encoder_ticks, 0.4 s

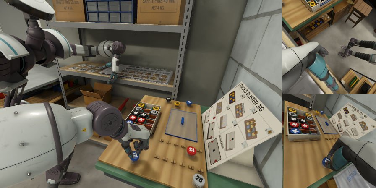R joints 100 80 -79 119 73 -48 20, 645 -350 905, -1 4 -100, 91 42 0, 4, tips 21 40 154, 25 73 155, 8 54 85. L joints 57 77 -22 130 106 -104 20, 383 348 984, -73 14 -67, -51 53 67, 119, tips 21 14 152, 30 -130 154, 6 -130 154. Torso joints 407. Base. Camera 645 -735 1352, 3 90 -44, 100 -2 4
3186,2959,1146,3407,2882,1501,2270,4,21,40,154,25,73,155,8,54,85,2696,2926,1796,3525,3249,866,2272,119,21,14,152,30,-130,154,6,-130,154,407,0,0,2048

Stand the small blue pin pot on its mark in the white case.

3213,2958,1178,3417,2917,1450,2268,0,22,46,151,25,67,153,8,54,79,2695,2927,1797,3525,3250,867,2271,119,21,14,152,30,-130,154,6,-130,154,407,0,0,2048
